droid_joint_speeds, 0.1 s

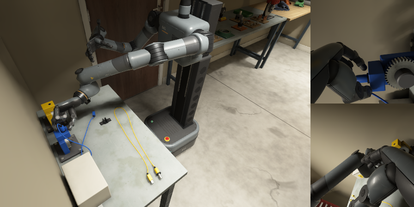R joints 15 28 3 106 -85 60 -138, 528 -86 293, -15 99 -3, 98 15 -10, 96, tips 17 -13 122, 29 106 124, 6 107 125, -18 107 121. L joints 94 19 -114 39 -145 55 -133, 836 184 140, 42 80 -43, -90 32 -28, 20, tips 16 -22 123, 26 -73 125, 6 -43 71, -13 -41 63. Torso joints 597. Base. Camera 818 798 769, -44 -58 -69, -82 57 5

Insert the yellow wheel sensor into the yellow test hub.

[-0.01, 0.00, 0.00, 0.01, 0.00, 0.00, 0.00, 0.00, 0.000, 0.000, 0.000, 0.000, 0.000, 0.000, 0.000, 0.000, 0.000, 0.000, 0.000, 0.000, 0.09, 0.04, -0.01, 0.19, 0.03, 0.12, 0.04, 0.80, 0.000, 0.000, 0.000, 0.000, 0.000, 0.000, 0.000, 0.000, 0.000, 0.001, 0.004, 0.010, 0.000, 0.000, 0.000, 0.00]
